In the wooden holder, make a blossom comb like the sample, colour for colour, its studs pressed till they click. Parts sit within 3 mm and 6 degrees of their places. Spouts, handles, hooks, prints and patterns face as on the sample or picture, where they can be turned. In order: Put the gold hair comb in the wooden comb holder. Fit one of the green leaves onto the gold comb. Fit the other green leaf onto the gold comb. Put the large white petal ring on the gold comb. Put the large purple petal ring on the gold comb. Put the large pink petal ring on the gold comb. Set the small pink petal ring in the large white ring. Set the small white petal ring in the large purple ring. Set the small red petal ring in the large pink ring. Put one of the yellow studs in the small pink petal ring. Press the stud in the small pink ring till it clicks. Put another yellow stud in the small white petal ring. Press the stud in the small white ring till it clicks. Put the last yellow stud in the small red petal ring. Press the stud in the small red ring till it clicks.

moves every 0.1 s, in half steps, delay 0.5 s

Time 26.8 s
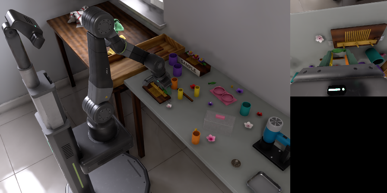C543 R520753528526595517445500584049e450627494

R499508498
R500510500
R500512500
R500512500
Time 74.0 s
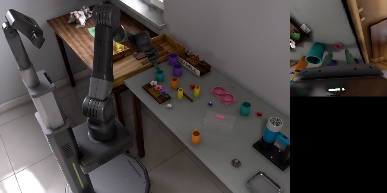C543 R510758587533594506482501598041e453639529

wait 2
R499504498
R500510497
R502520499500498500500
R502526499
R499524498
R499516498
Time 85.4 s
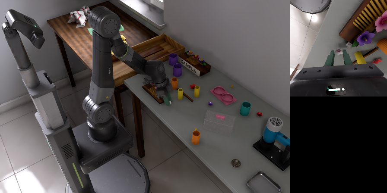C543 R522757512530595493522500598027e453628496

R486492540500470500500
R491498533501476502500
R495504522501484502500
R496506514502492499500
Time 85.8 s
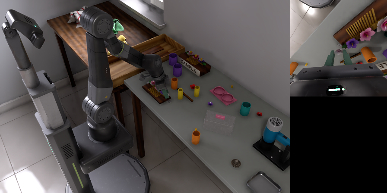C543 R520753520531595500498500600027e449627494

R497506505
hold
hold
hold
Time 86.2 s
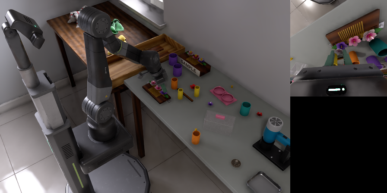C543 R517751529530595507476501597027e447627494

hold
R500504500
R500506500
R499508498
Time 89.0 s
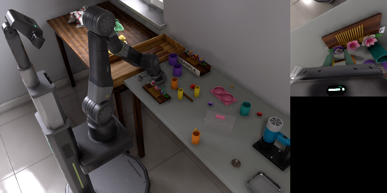C543 R517755531530595509472500596034e450628497

R603490467500504497500
R603498464500504497500
R603502464500504497500
R603502464500504497500
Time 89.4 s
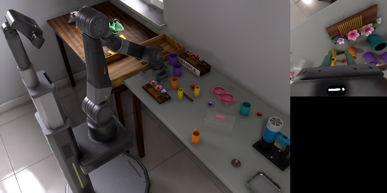C543 R523744529530595509473500596041e445627492

R603502464500504497500
R601502465499504498500
R601502465499504498500
R600500464500504497500
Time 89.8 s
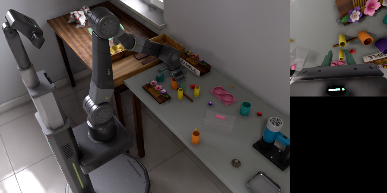C543 R547742521532594508476500597041e459629496

R600500464500504497500
R600500464500506497500
R600500464
R600500464500504497500
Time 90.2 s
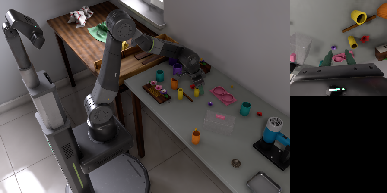C543 R567743514532594507478500598041e471633497

R601500465499504496500
R601500465499504496500
R601500465500504497500
R598502465500504497500
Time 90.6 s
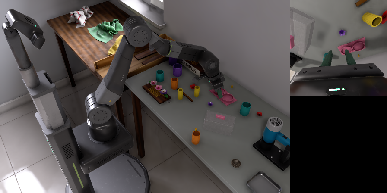C543 R589743506533594506482500598041e487641497

R598506465500504497500
R594516466500504497500
R578538475500504497500
R556556482
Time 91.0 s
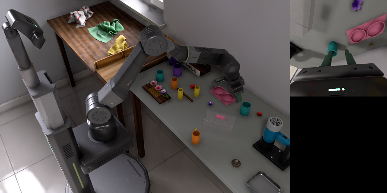C543 R612744499535594505484500599041e503652496

R529552491500502497500
R510536497
R500516500
hold
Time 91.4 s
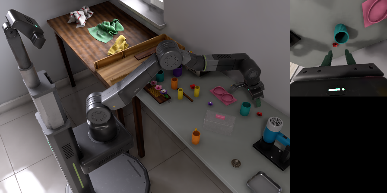C543 R633747491536593505487500599041e520669493

R496498501
hold
hold
hold
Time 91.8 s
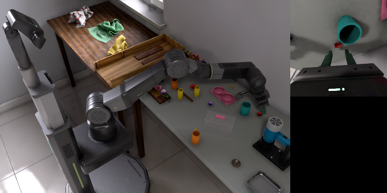C543 R639758489537593504489500599041e527680492

hold
R496496501
R496494501
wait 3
R496504501500498500500
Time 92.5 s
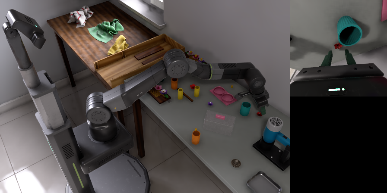C543 R639758489537593504489500599041e527680492

R496512501500496500500
R497522500500496500500
R497526500500496500500
R497524500
R497516500
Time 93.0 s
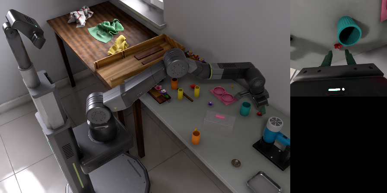C543 R638757489537593504488500599041e527680492

hold
hold
R497496500500500497483
hold
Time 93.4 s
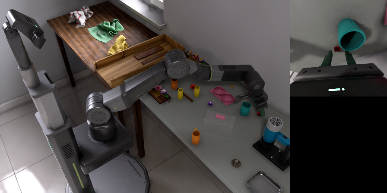C543 R638763489536593506485500599041e528681492

R498498501500500500500
hold
R497500500500500500495
hold
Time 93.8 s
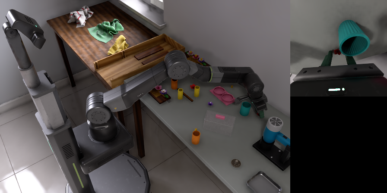C543 R638764489537593505485500599041e528681492

hold
hold
R498482501500498500500
R497462503500496500500
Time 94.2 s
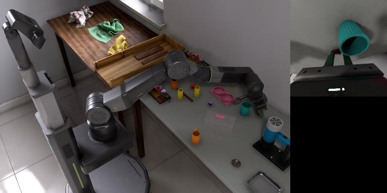C543 R638764489537593506485500599027e528681492

R490432503500492500500
R478414508500488500500
R451416520500486500500
R423436533500484500500
R405460539500484500500
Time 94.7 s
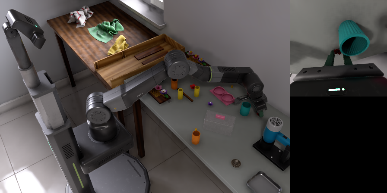C543 R638763489537593506485500599027e528681492

R395482543500484500500
R392494543498484501500
R392494543498484501500
R392494543501484502500
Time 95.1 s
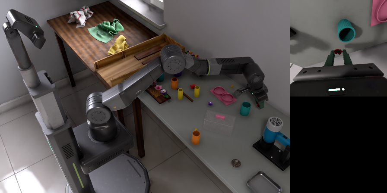C543 R631746492536593509475500597027e517666492

R394494544501484502500
R394494544500484500500
R394494544500484500500
R392494543498484501500
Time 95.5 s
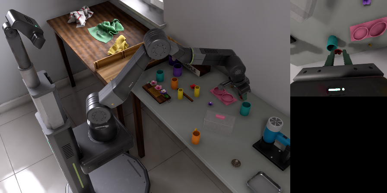C543 R612742500536593513465500594027e505653494

R392494543500484503500
R392494543501484502500
R392494543500484500500
R392494543500484500500
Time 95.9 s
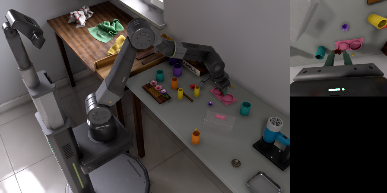C543 R589742510534593517454500589027e488641495

R392494543501484502500
R394496541501484502500
R392496543501484502500
R392494543500484500500
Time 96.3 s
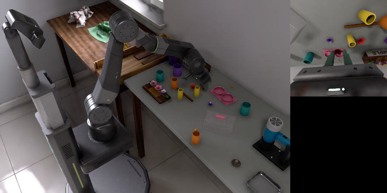C543 R563741520531593521443500582027e468632495

R394496541500484500500
R397508541501484502500
R405522539501484502500
R431540529500486503500
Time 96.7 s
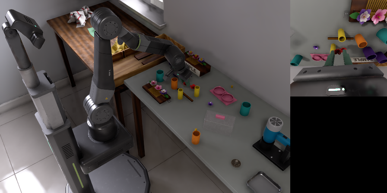C543 R540740529528593525434500575027e452628492

R457552517500490503500
R481548508
R493534504
R497518500
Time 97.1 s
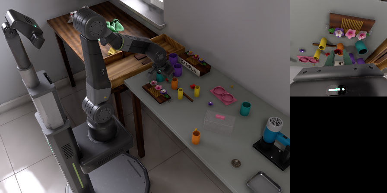C543 R520740537526593528426501567027e442626488

hold
hold
hold
hold
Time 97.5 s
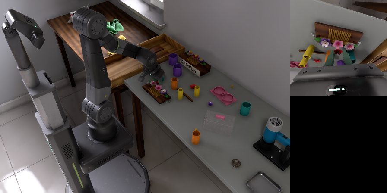C543 R509750542523593529421500562027e444627493

hold
R502502499
hold
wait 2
R500500500
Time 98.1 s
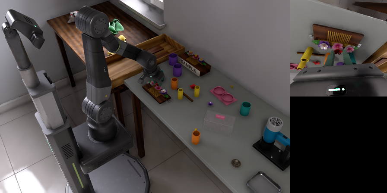C543 R509752542523593529421500562027e445627493

R500504500
R500506500
R500508500
R500508500
R500508500
R499508498
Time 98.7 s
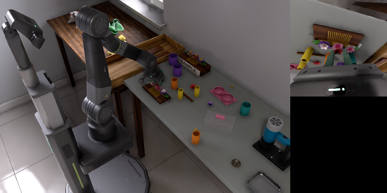C543 R509752542523593529421500562027e445627494

R499506498
R500506500
R500504500
hold
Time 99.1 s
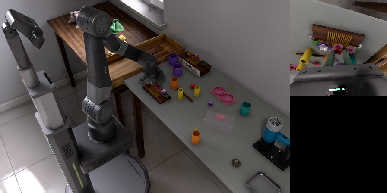C543 R509754542523593529421500562027e446627495

R499502498
R499502498502500499510
R500500500502500499507
hold
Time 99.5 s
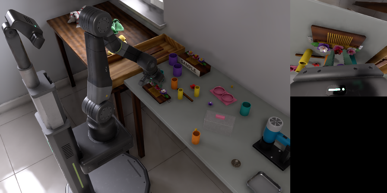C543 R509755542523593529421500562027e448627496

hold
hold
hold
hold
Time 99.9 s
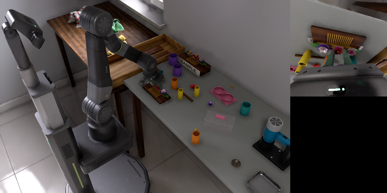C543 R509756542523593530421500562027e448627496

hold
R500486497
R503472495500500500490
R514462476498508501500
R527460451498518501500
R542468429498526501500
R552482415498530501500
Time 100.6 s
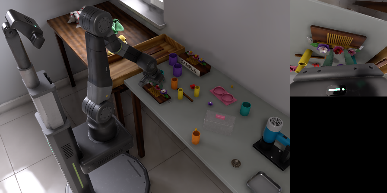C543 R509756542523593530421500562034e447627495

R555496410497530500500
R556502407497530500500
R556506407498532501500
R554508408498532501500
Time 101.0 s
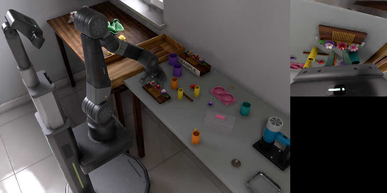C543 R513749537524593528425500567024e443626490

R554510408498530501500
R554510408498530501500
R556512407498532501500
R554514408497532500500
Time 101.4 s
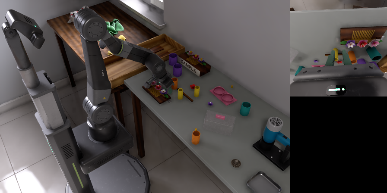C543 R524747518529593521442500581024e444626487

R554516408497530500500
R552518410498530501500
R548522416498530501500
R542526429498526501500
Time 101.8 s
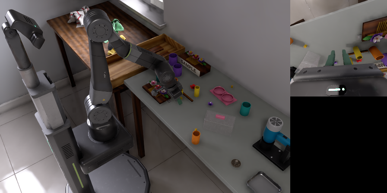C543 R537749496532594513464499593024e455628487

R527526451498516501500
R515522474
R505512491
hold
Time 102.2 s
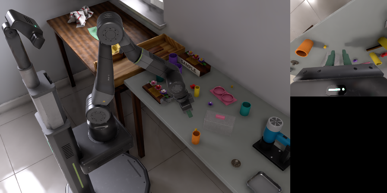C543 R547751478533594506484499599024e464630484

hold
hold
hold
hold
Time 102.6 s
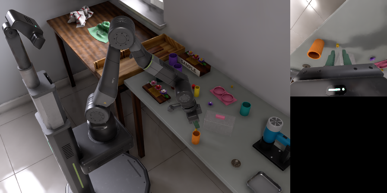C543 R554757467532595502496500600024e475633482

hold
R497498503
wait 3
R499504498500504500500
R499512498500508500500
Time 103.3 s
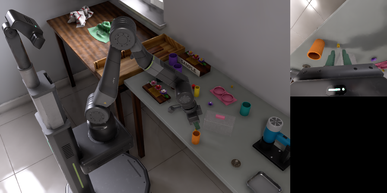C543 R554757467533595501496500600024e475633482

R498522501500510500500
R498528501500510500500
R497524500500506500500
R499516498
hold
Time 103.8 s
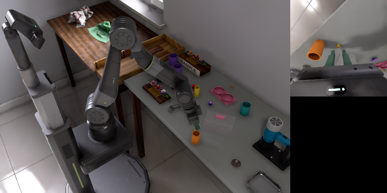C543 R554758467533595501498500600024e475633482

R498502501
hold
R498498501499500498476
hold
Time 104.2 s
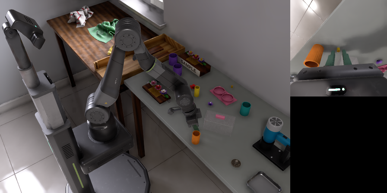C543 R554763467532595499504500600024e479635482

hold
hold
hold
hold
